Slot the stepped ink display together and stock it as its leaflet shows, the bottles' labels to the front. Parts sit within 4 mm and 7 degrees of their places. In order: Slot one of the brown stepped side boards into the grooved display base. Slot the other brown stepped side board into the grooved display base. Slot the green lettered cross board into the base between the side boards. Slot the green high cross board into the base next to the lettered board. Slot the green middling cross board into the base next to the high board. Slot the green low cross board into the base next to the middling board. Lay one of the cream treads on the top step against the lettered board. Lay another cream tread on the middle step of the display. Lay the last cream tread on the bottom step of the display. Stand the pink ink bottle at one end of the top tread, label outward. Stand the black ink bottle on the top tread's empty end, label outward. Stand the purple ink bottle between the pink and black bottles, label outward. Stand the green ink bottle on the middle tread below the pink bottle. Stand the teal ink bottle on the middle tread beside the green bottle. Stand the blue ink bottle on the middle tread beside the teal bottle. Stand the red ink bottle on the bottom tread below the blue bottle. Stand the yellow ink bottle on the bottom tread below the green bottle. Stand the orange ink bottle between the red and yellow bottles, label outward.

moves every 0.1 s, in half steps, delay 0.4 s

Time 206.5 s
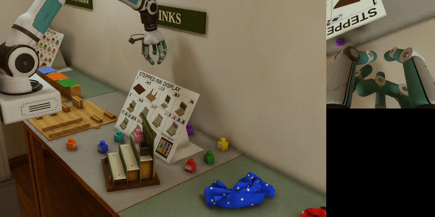C523 R492611664514599510558484580031t500475647i523492647m487483594r486520647l477492646e415513590

R529524466493454498500
R529530463493450498500
R532536461492444496500
R537542457490438498500
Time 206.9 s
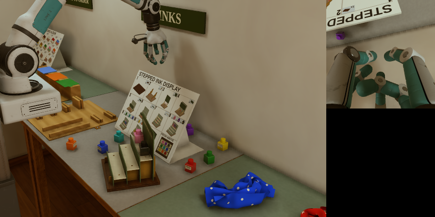C523 R495611661513599510543486589031t500475647i523492647m487483594r486520647l477492646e416513589

R542550450490428498500
R548558445490420498500
R552562440490414498500
R553562439490410498500
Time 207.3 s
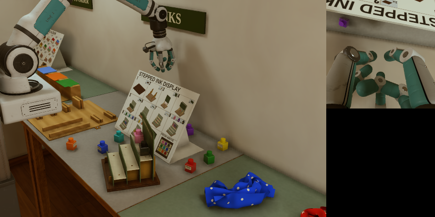C523 R502618653511599509504491600031t500475647i523492647m487483594r486520647l477492646e421516588

R553562439490410498500
R552564440490410498500
R551566443492410499500
R550568444493414501500
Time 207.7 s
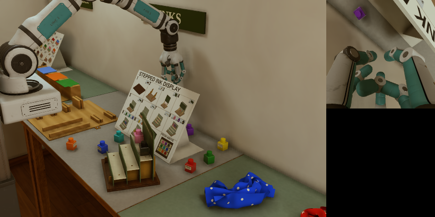C523 R513631642507600506446498584031t500475647i523492647m487483594r486520647l477492646e430523587

R542574450494428499500
R532576461497442500500
R518562478499464498500
R507544489499486498500
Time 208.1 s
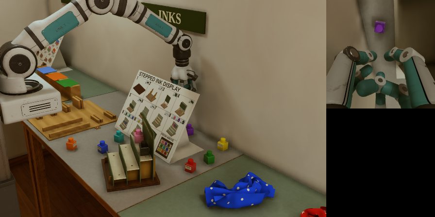C523 R524646630504600504405503532031t500475647i523492647m487483594r486520647l477492646e441534585

R500522497499496498500
hold
hold
hold
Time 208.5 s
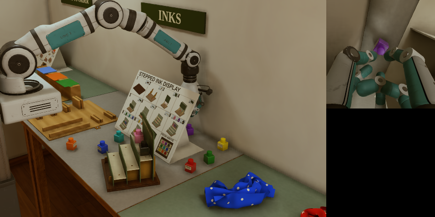C523 R531661623503600503400503496031t500475647i523492647m487483594r486520647l477492646e449546584

hold
hold
R497498500
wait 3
R497510500
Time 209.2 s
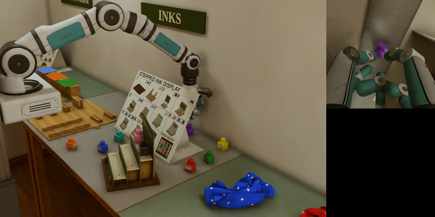C523 R531663623503600502400503496031t500475647i523492647m487483594r486520647l477492646e449548584

R497526500
R500542500
R500548500
R499542498
R499526498
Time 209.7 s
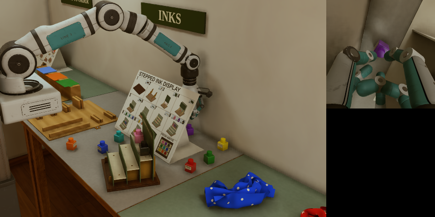C523 R531664623503600502400503496031t500475647i523492647m487483594r486520647l477492646e449548585

R499512498
hold
hold
R499498498
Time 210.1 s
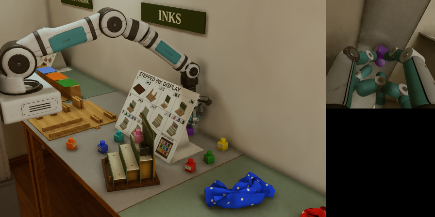C523 R531672623503600502400503496031t500475647i523492647m487483594r486520647l477492646e451555586

Ri494502500r504495500l506502500
hold
Ri494502500r504495500l506502500
Ri494502499r504495499l504501500
hold
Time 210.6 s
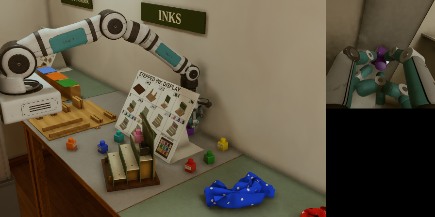C523 R531675623503600502400503496031t500475647i523492647m487483594r486519647l477493646e452556586

Ri496502499
Ri494502499r503496499l503501499
Rr504494498l504502499
Ri493503499l505502499
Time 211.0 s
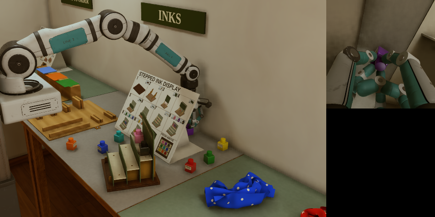C523 R531675623503600502400503496026t500475646i516495647m487483594r490514647l483494647e452556586

Ri492504497r505492497l506502498
Ri490504495r506492496l507503497
Ri492504495r507491494
hold
R499498498
R499486498
R497472497
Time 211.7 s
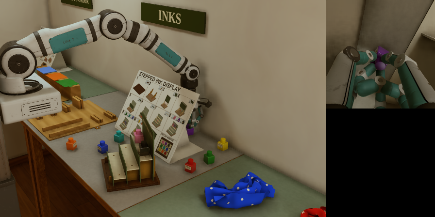C523 R531675623503600502400503496025t500475646i515495649m487483594r491512648l484495648e452556586

R497462497
R499462498
R499476498
hold
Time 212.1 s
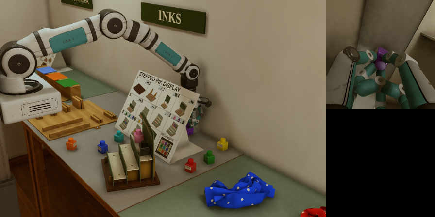C523 R531673623503600502400503496024t500475646i517495649m487483594r492512647l485495647e451555586

hold
hold
R497482497
R495462497
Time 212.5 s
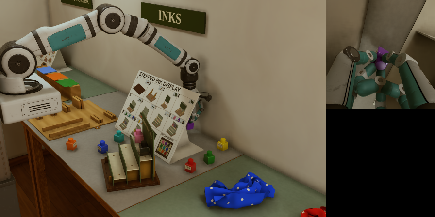C523 R531668623503600502400503496024t500475646i517495649m487483594r492512647l485495647e450551585

R492432496
R489408496500502500500
R488392494500508500500
R485388494501514502500
R484386493500518503500
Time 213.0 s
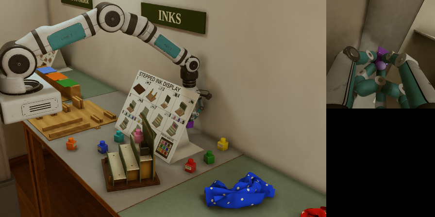C523 R530664623503600502400503496024t500475646i517495649m487483594r492512647l485495647e449548585

R484386493498522501500
R484386493498524501500
R484386493500526503500
R482388491500526503500
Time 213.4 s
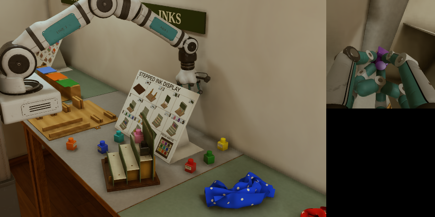C523 R528642622503600502400503501024t500475646i517495649m487483594r492512647l485495647e443534582

R477392488498526501500
R457406476498532501500
R434424463498540501500
R416456450497544503500
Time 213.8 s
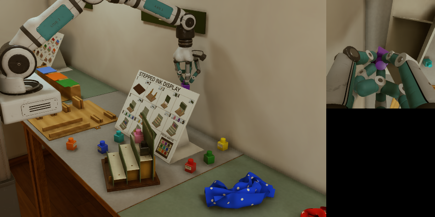C523 R524618621503600501402502519024t500475646i517495649m487483594r492512647l485495647e435523579

R406486442497544503500
R408516444498546501500
R413540447498550501500
R425564455497554503500
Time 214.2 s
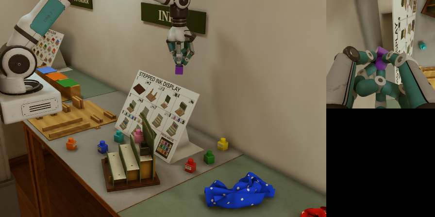C523 R516598616502600500410502543024t500475646i517495649m487483594r492512647l485495647e424511573

R437582464497554503500
R445594470497552500500
R449596472497552500500
R449596472497552500500
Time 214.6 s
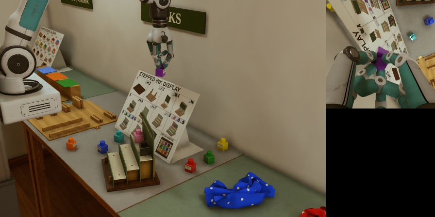C523 R496600605502600498430502572024t500475646i517495649m487483594r492512647l485495647e409501566

R449596472497552500500
R449594472496552498500
R449594472496552498500
R450596474497550497500
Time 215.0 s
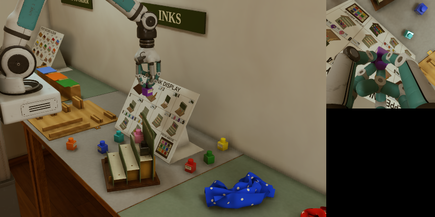C523 R483620598500600496464504593024t500475646i517495649m487483594r492512647l485495647e407500565

R454598475497548497500
R464596481499542498500
R476590486499532498500
R487570490499522498500
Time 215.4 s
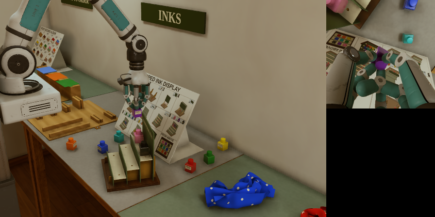C523 R472641592499600493503507600024t500475646i517495649m487483594r492512647l485495647e412502567

R493544495499512498500
R497520497
hold
hold
